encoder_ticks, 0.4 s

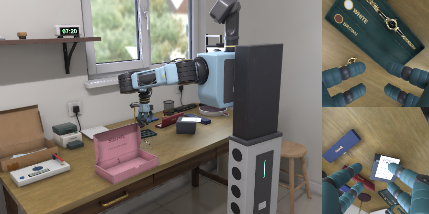R joints 70 61 -62 126 -97 92 91, 423 -181 241, 17 14 -97, -87 50 -8, 39, tips 19 -28 131, 19 27 131, -19 28 131, -19 -28 131. L joints 76 42 -93 87 -100 76 -1, 515 208 76, 1 0 -100, 68 -73 1, 26, tips 19 21 109, 19 -21 109, -19 -21 109, -19 21 109. Torso joints 688. Base. Camera -914 927 584, 84 -48 -25, -51 -86 -3
2846,2737,1338,3480,944,3092,3087,39,19,-28,131,19,27,131,-19,28,131,-19,-28,131,2913,2531,988,3033,909,2916,2033,26,19,21,109,19,-21,109,-19,-21,109,-19,21,109,688,0,0,2048

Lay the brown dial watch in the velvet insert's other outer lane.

2846,2736,1338,3480,944,3093,3088,40,19,-28,131,19,28,131,-19,28,131,-19,-28,131,2908,2708,949,3296,863,2902,1755,26,19,21,109,19,-21,109,-19,-21,109,-19,22,110,688,0,0,2048
